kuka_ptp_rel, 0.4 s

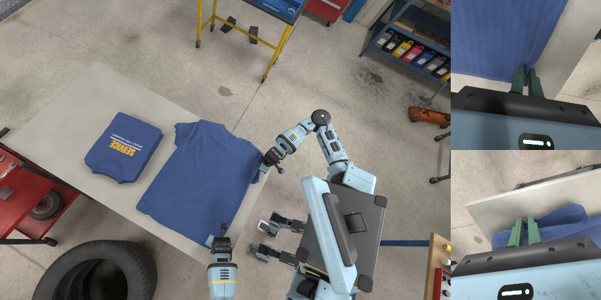R joints 116 57 -102 126 -100 80 72, 403 -241 835, 0 0 -100, 2 100 0, 10. L joints 125 53 -112 116 -95 72 -26, 451 248 834, 1 -1 -100, -100 0 -1, 11. Torso joints 389. Base. Camera 578 301 2043, 5 -40 -91, -88 -45 15

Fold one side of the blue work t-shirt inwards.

R: PTP_REL {A1 0.60, A2 0.06, A3 -0.83, A4 0.01, A5 0.19, A6 -0.78, A7 -0.05}
R: GRIP(0.2)
L: PTP_REL {A1 1.33, A2 -0.84, A3 -1.75, A4 -0.94, A5 0.88, A6 -1.03, A7 -0.42}
L: GRIP(7.6)
